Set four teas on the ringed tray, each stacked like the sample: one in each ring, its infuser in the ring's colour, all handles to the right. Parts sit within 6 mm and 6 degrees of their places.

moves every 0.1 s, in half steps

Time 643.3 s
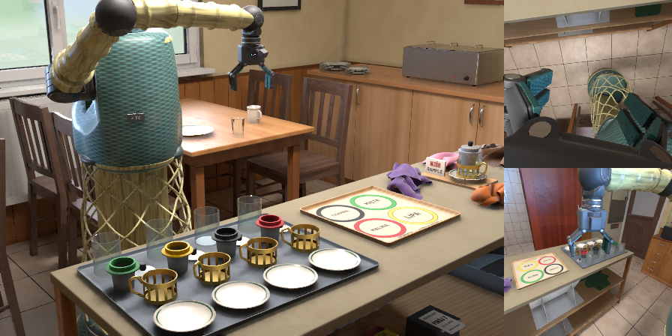C517 R501588766500600500404500472112e406524692

hold
B504500503
B514500510
B526500519
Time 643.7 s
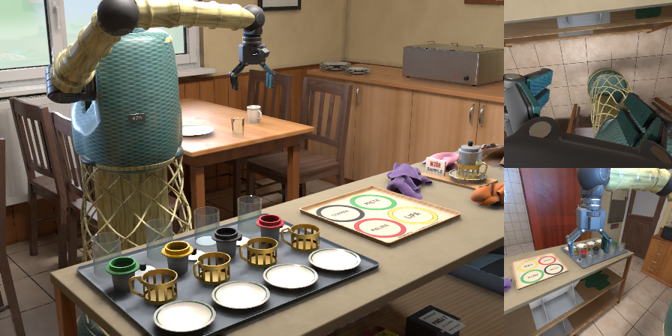C517 R503588765500600500405500470112e408524690

B538501529
R504502497 B549502537
B557502541
B561502544
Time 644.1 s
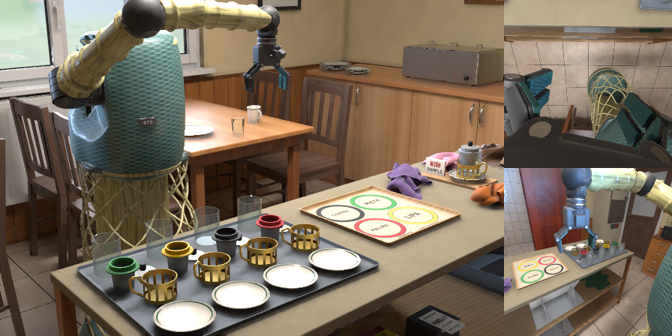C517 R514588759500600500408500461112e428524674

B563503546
B560503544
B555502539
B547501533
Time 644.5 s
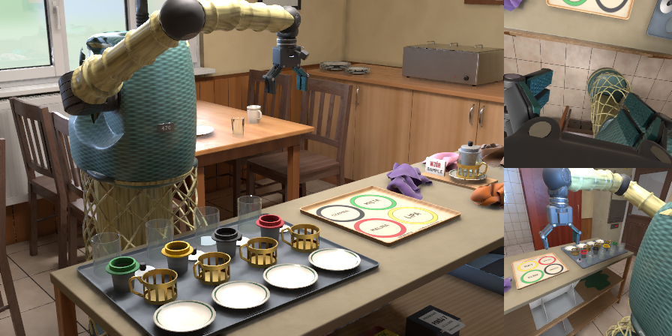C517 R531588751500600500414500448112e456524657

B536501526
B524501518
R496498503 B511500507
hold
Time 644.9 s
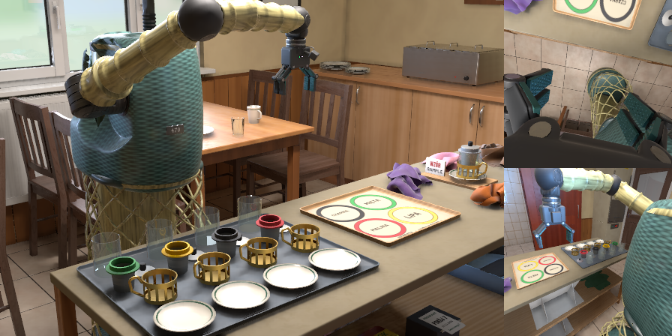C517 R536588749500600500417500445112e468524650

hold
hold
R504502499
hold
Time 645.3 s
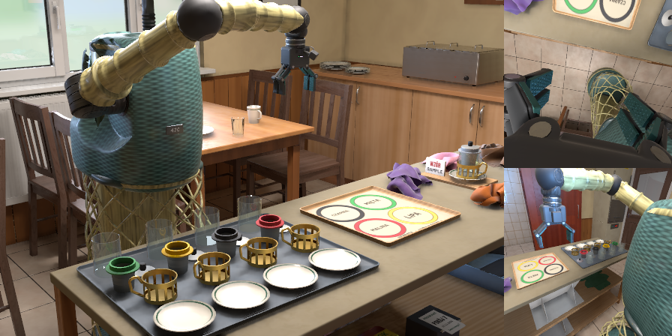C517 R536588749500600500417500445112e467524650

hold
hold
hold
hold
R500500500
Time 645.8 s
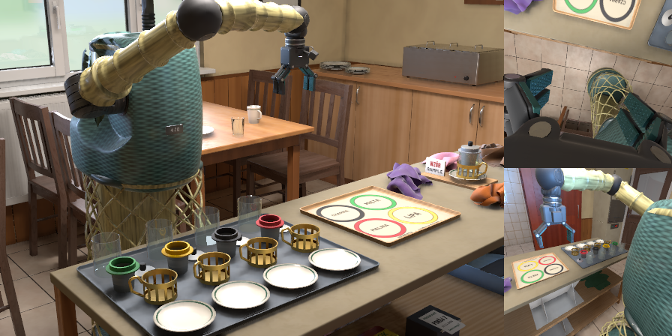C517 R536588749500600500417500445112e467524650

R504502501502500498500
R510504500501500496500
R514506500503502495500
R518508501505502493500e497502496
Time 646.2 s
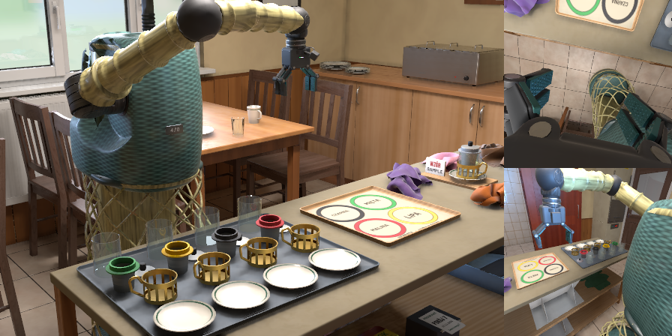C517 R538589749502600501416503445112e468525650

R525508502506502489500e497502494
R531510501506500487500e497502494
R535512501508500487500e497504492
R539512502510502484500e497506490
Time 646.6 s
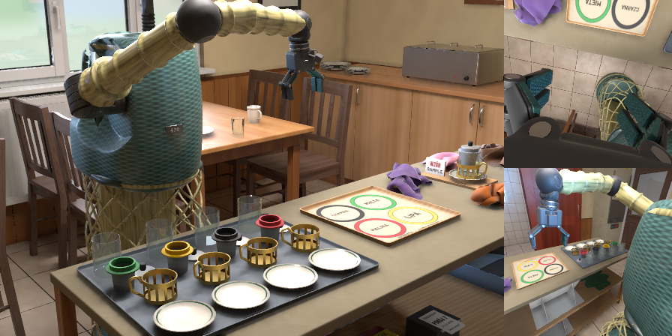C517 R544591749511599506417513446112e467525649

R543512502511502482500e496508488
R547512501511500480500e496510486
R549510501513500478500e496510486
R553510500512500476500e496510484
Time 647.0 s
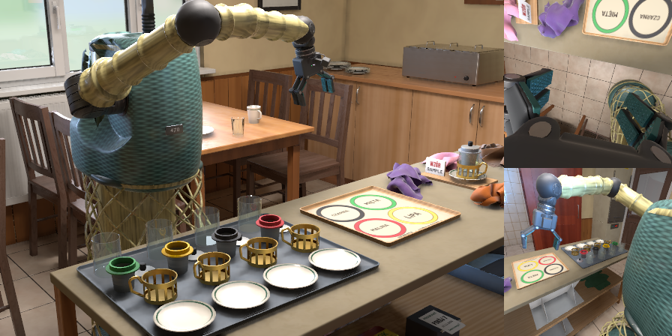C517 R554594749525596514419528448112e467527646

R555510500514498474500e496512484
R557508499516498473500e493512483
R556504497516496471500e493514483
R556502497516494469500e493514483
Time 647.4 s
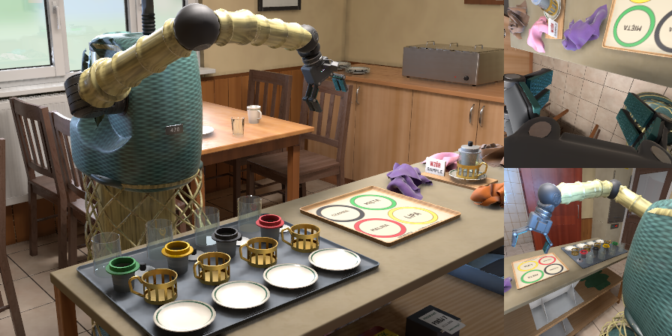C517 R567596749542587524428548451112e466530643

R555500500516494469500e495516483
R555498500516492469500e495516483
R551496500517490469500e493516481
R544494499517488467500e491516479
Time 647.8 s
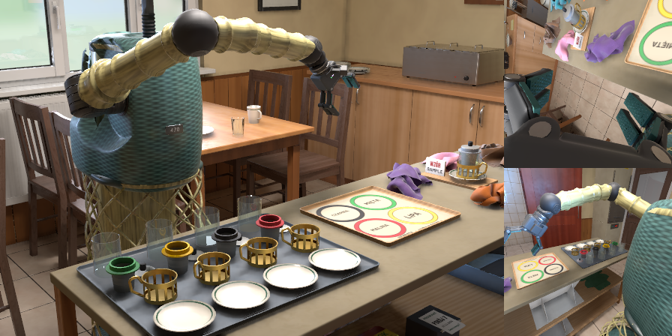C517 R577596749556575535441566453112e465533640

R536490498517486467500e490518477
R530492499517484467500e490520477
R525492502517480467500e491520479
R514492502517478467500e491520479
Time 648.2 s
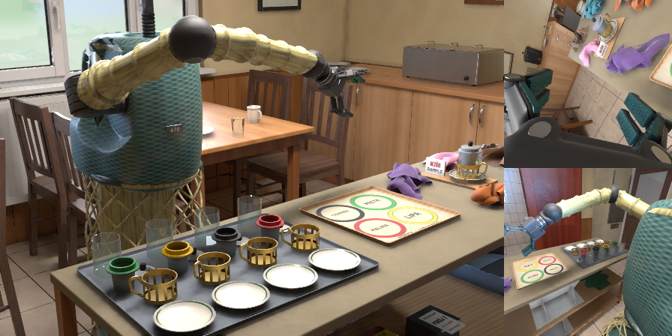C517 R585594749567553552467584457112e463537636

R506490497516478469500e490522477
R499492492516478471500e488522476
R494498485516476473500
R488502472514476476500
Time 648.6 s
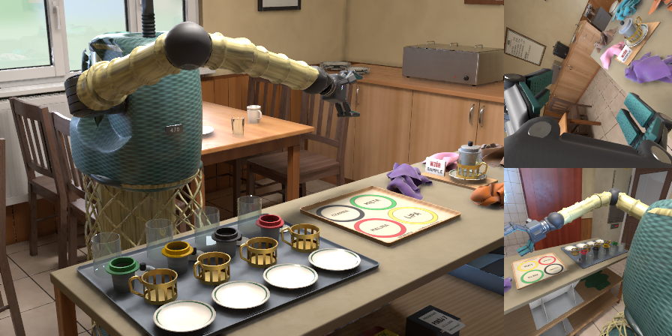C517 R585592748566531568494593464112e461541632

R485502454515476477500e478510473
R480506436513478482500e472500474
R477510419510480488500e465494473
R473514403509480493500
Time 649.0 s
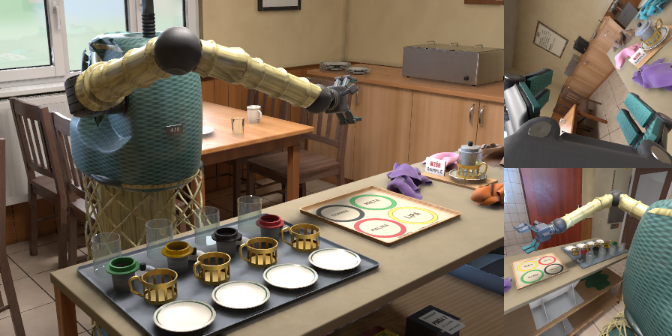C517 R581594735558516580512596473112e455542625

R467516388507480495500
R456520375506480499500
R449522366503480504500
R440528358501480506500
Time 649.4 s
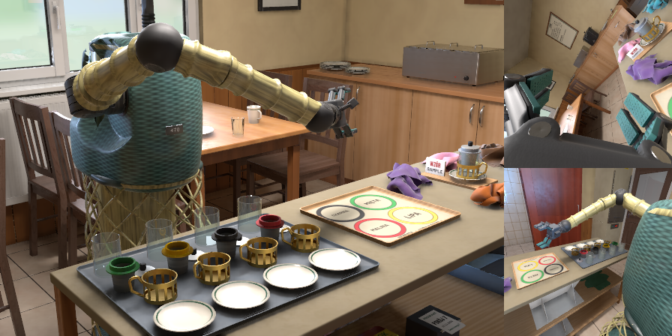C517 R572598709546511588517596479112e444539619

R430530347500482510500
R418538324496484513500e437476473
R408542296490490516500e431470474
R405544276487500518500e425472473
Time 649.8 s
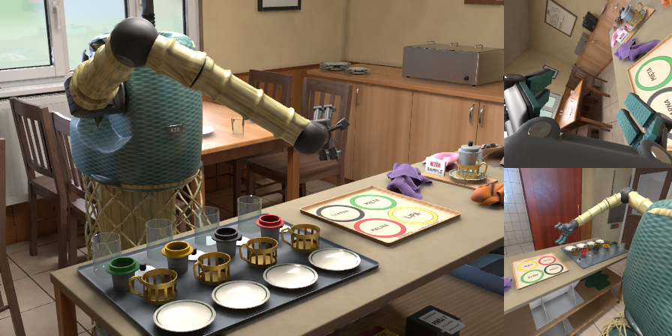C517 R557605677536515592512597479112e430535612

R407540267485512519500e424472477
R412536269483520519500e427474483
R410528273481526519500e429474485
R408520282482530517500e431474488
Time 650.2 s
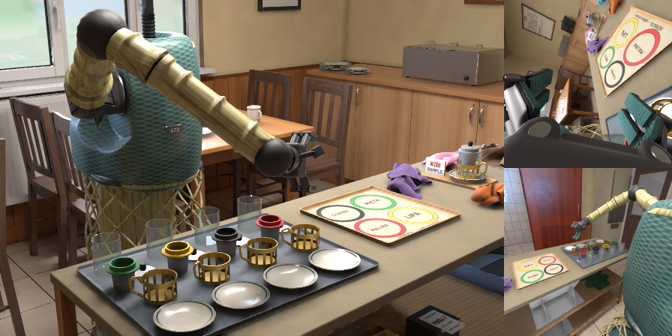C517 R534614622544532584494594467112e413530607

R399514289482532517500e432476490
R390508298483532519500e432478492
R386502313484532517500e437480496
R380498326486532516500e439482497
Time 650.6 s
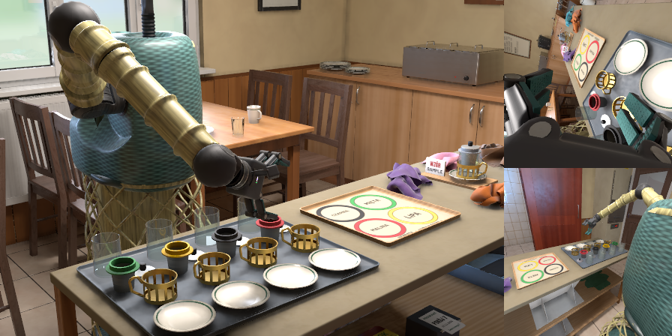C517 R510617579557547568474588461112e399526605

R376494341488532516500e441484497
R377492357490530516500e443486499
R379490373490528514500e447488500
R381490387490524514500e452490501
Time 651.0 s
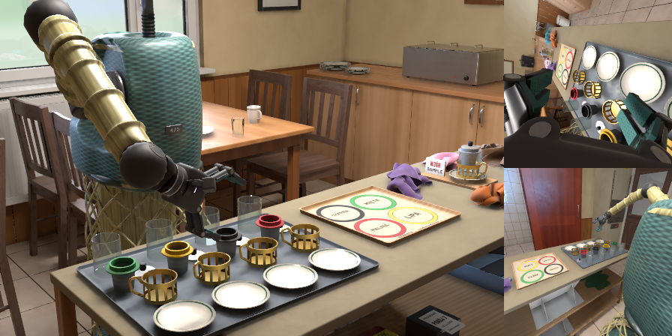C517 R483616548564557551456582463112e386524605

R388488402492522511500e456490503
R396488413494522511500e460490502
R404490426493520509500e464492502
R411488437495518509500e468494503
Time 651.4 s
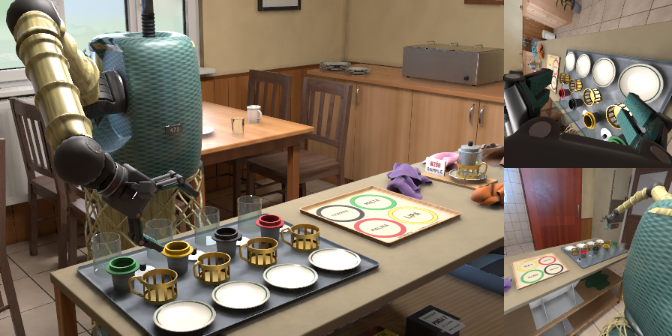C517 R459614529566564539445577467112e377523605

R423488449495514509500e472496502
R435490457495512507500e476496502
R446492468497510505500e482496503
R460494474499508504500
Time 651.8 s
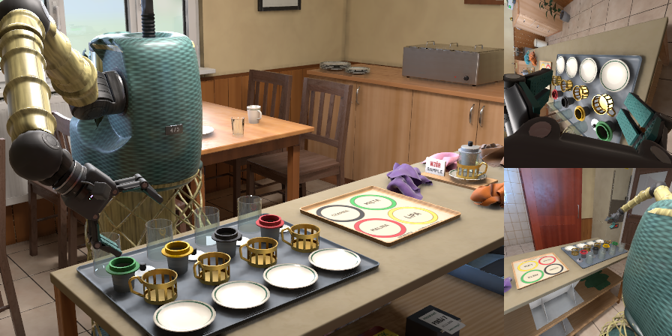C517 R444612520566568531438573471112e371522606

R473494482498506502500
R485496492498504502500
R494498499
R500498500
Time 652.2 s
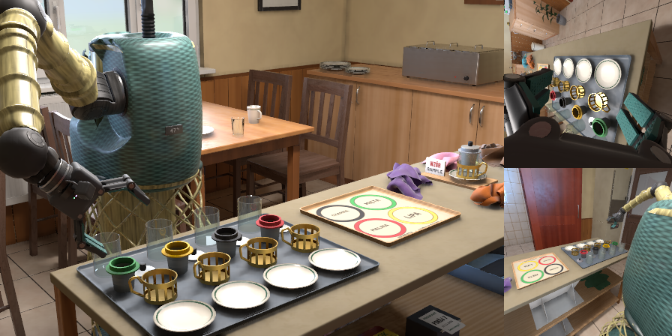C517 R440612517566569529436572472112e370522606

hold
hold
R505506503
R509518507
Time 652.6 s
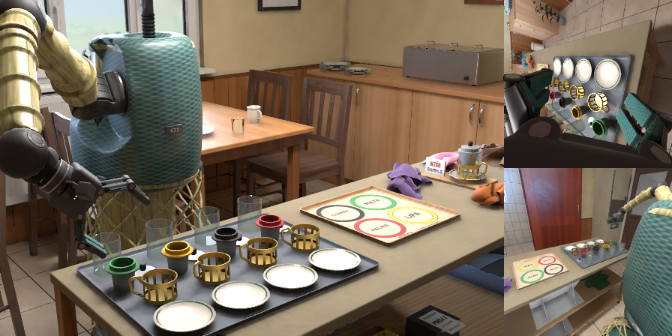C517 R440612517566569529436572472112e370522606

R516544510
R518570511500500500460
R516600510500500500460
R511618506500500500460
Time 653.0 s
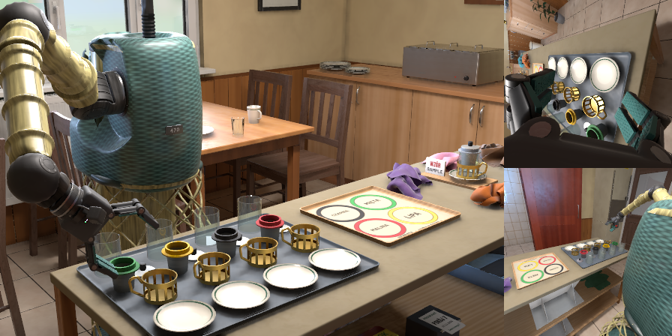C517 R444627519566570529436572472098e372528602

R507624503500500500460e514566472
R503616504498502500460e514564472
R503590504498502500460e509550480
R500562502e506540485
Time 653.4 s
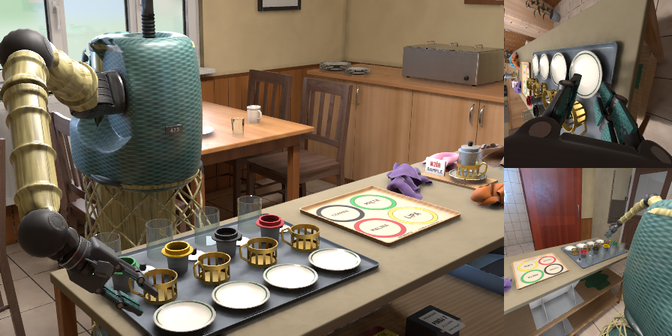C517 R445651520566570529436572473021e375542597

R500534502e505522491
R500518502
R502506502
hold
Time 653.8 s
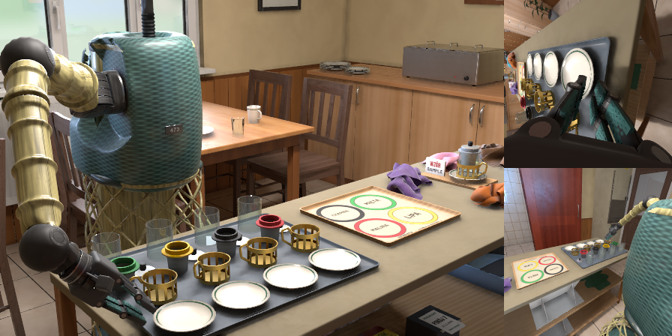C517 R444656520566570528436572473018e375545595

hold
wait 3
R500496502
hold
hold
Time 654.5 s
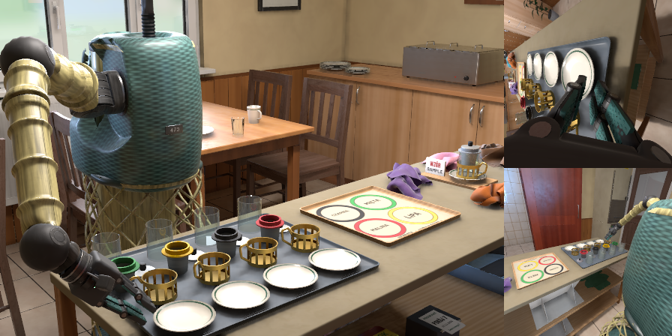C517 R444656520566570528436572473018e375545595

hold
R511512504
R520522509
R522526511
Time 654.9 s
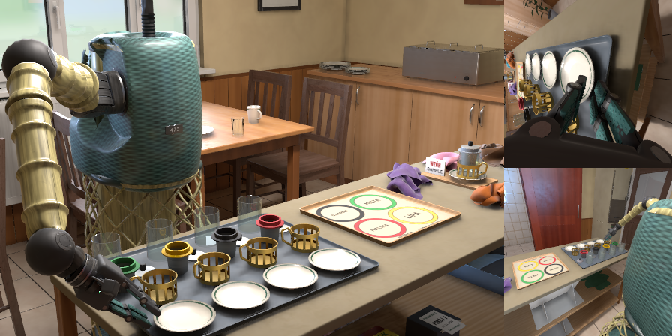C517 R447660521566570528436572473018e376546595

R520524509
R515516508500500498500
R513508506
R511504504500500500500
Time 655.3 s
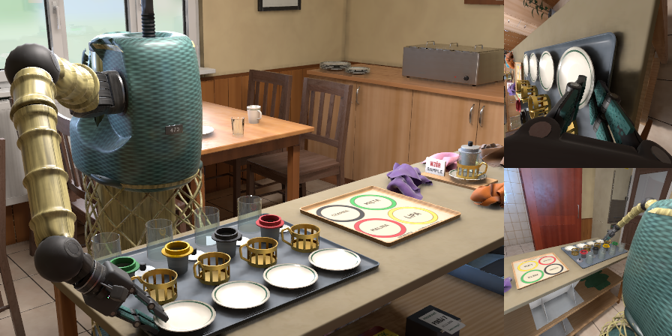C517 R450663522566569528437572472018e378549594

R511502504
hold
hold
R500498502500500500482
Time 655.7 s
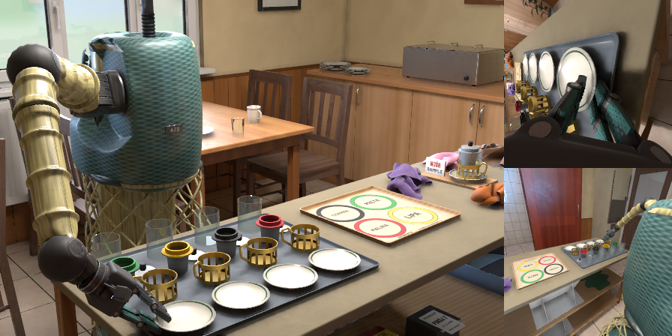C517 R451663523566569529436572472018e379549594

hold
R500496502
hold
hold
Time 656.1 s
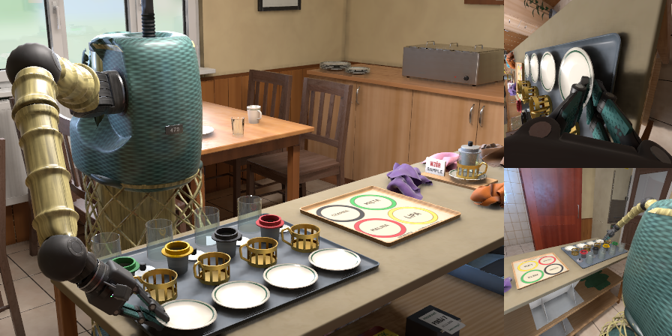C517 R451662523567569529437573473007e378548594

hold
R500490500503500493500
R500476502507500483500
R500460502514500470500
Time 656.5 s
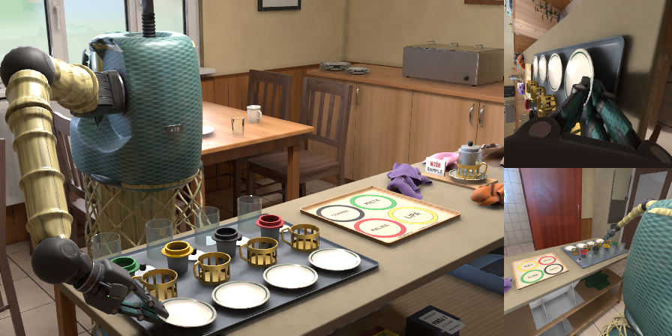C517 R451659523572562531443579476006e375550594

R505442505516500461500
R517424520512498472500
R535418543
R558430572502496498500e499428522
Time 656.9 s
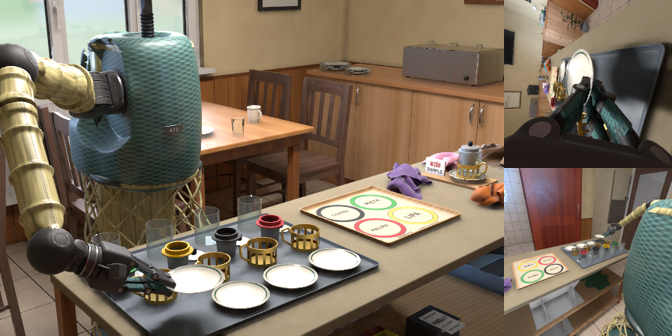C517 R455646527581547535457588481006e366548595

R573452594500494500500e514432522
R580474601500492500500
R580486601502490500500
R576498600502488500500
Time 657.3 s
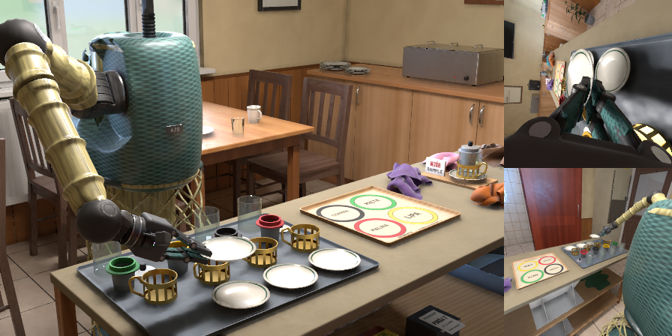C517 R474640550578547540458588479006e370536599

R578500601500488498500
R583500605500490498500e540478510
R581500607500490500500
R579502603500490500500
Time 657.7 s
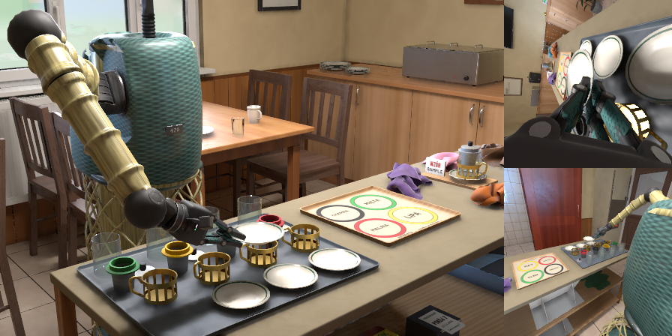C517 R491640573575547546460588475006e379531601

R578502601502490500500
R579502603502490500500
R581500603500490500500e558492509
R581500603500490498500e562494511
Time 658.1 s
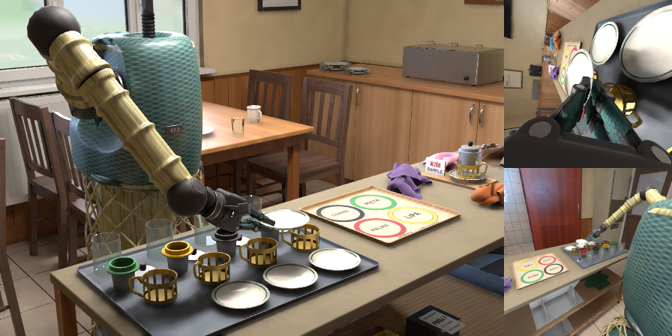C517 R509640595571547552462588472006e389529603

R581502603500490498500
R579502603500490500500
R578500601500490500500
R581500603502490500500
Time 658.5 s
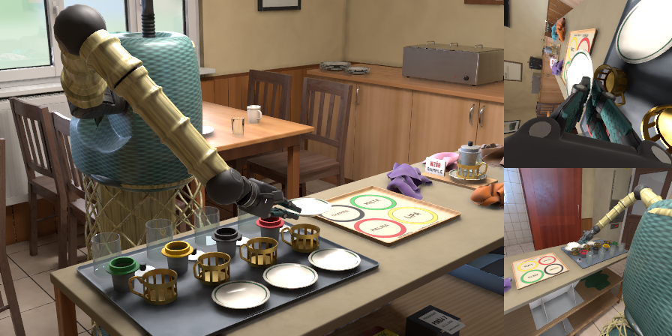C517 R526641617567548557464588469006e403528606

R581502603502490498500e573508517
R580502601500490498500e576508521
R581502603500490500500e577510525
R579500603500490500500e575512527
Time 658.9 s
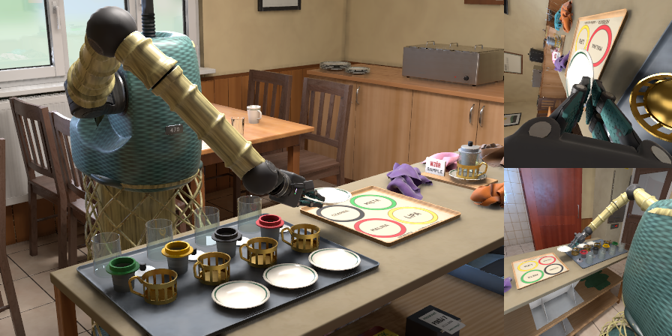C517 R543642639562547562466588467006e420530610

R579502603500490498500e577516529
R580502601500492498500e578514533
R580500601502492500500e581516538
R583500603502490500500e581518542
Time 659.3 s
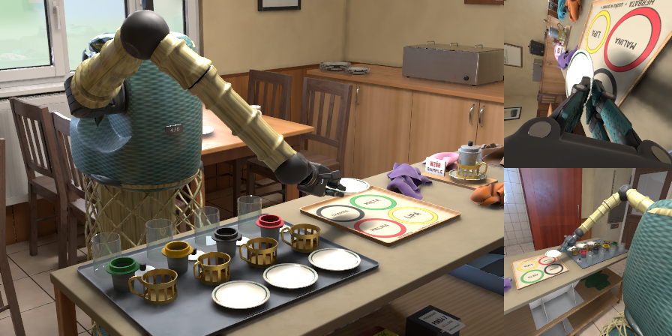C517 R561642661558547567469588465006e438532618

R580504601500490498500e582520546
R580506601500492498500
R580510599500494498500
R575522596500496500500
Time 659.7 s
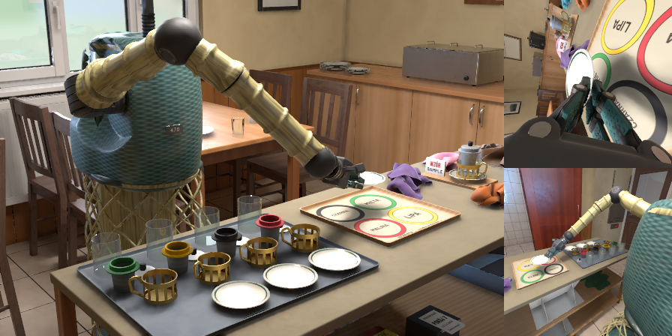C517 R578644683553547570471588462006e456537629

R568532585500496500500
R550538559e551546531
R529540532e530542514
R512528512502502498500e514532500
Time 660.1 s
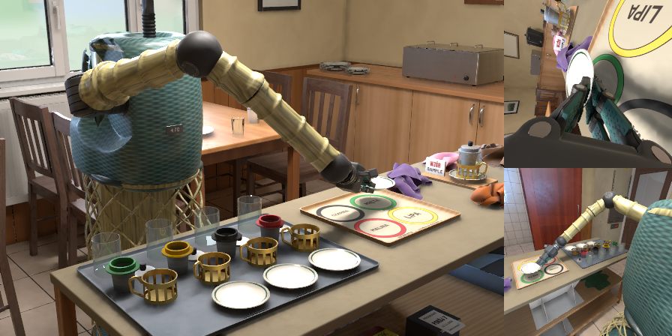C517 R587653694552547571472588462006e468546636

R503518504
hold
hold
hold
hold
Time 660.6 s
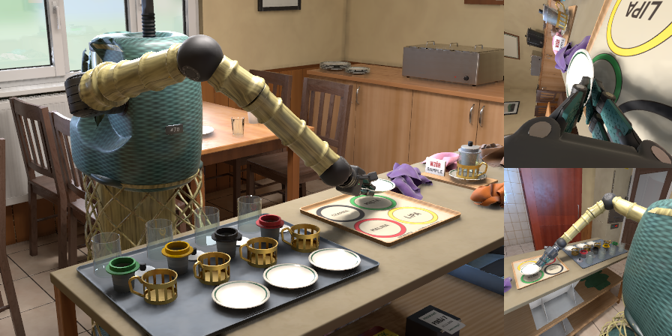C517 R588654695553547571472588462006e468548636

hold
R500500498
hold
hold
R500500500
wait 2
R496518503
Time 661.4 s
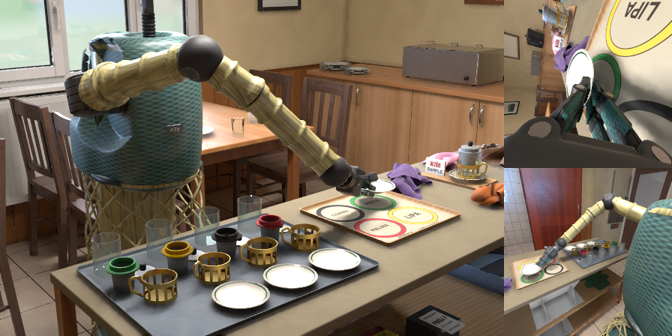C517 R588654694553547571472588462006e468548636

R495536507
R495538507
R498528500
R500518500
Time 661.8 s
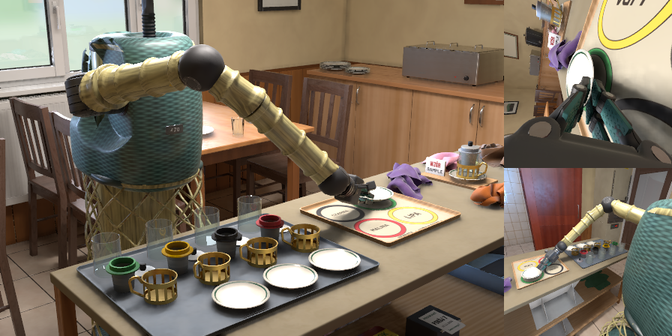C517 R587662695553547571472588462006e469554634

R500514500
R498512500
R498508500
hold
